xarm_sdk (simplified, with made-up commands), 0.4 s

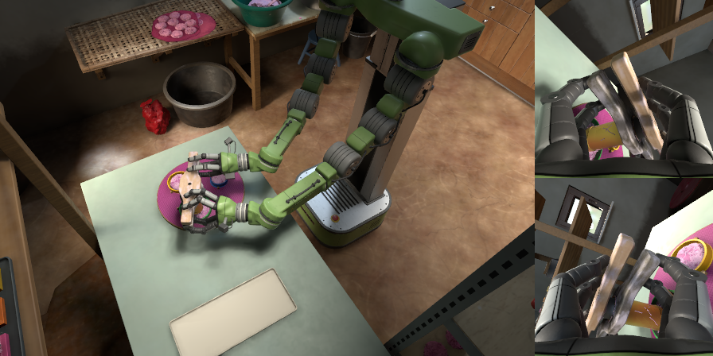R 776 15 162, 91 -42 -4, -21 -37 -90, 56, tips 19 -25 144, 18 47 147, -18 31 146, -18 -41 146. L 856 165 160, 84 -54 -4, -20 -38 90, 56, tips 19 26 145, 18 -47 147, -18 -30 146, -18 43 146. Base. Camera 921 764 1071, -30 -52 -80, -87 49 0
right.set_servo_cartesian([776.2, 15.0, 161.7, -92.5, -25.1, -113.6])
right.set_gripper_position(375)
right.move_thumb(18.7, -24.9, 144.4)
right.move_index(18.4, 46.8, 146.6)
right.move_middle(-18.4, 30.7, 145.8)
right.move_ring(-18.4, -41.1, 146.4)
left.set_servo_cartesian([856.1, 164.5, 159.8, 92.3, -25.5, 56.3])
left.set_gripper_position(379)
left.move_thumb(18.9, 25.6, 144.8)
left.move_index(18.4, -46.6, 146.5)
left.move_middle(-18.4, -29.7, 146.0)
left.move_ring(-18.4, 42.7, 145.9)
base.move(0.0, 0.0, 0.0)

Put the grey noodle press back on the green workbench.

right.set_servo_cartesian([775.8, 20.1, 161.6, -93.2, -30.2, -112.7])
right.set_gripper_position(269)
right.move_thumb(18.2, -15.6, 141.9)
right.move_index(18.4, 0.3, 134.9)
right.move_middle(-18.4, 2.5, 136.1)
right.move_ring(-18.4, 0.4, 134.5)
left.set_servo_cartesian([852.2, 158.0, 160.7, 93.1, -30.9, 55.4])
left.set_gripper_position(271)
left.move_thumb(17.9, 14.6, 141.5)
left.move_index(18.4, -0.4, 134.9)
left.move_middle(-17.4, -1.9, 136.1)
left.move_ring(-18.4, 0.5, 134.2)
base.move(0.1, 0.0, 0.0)
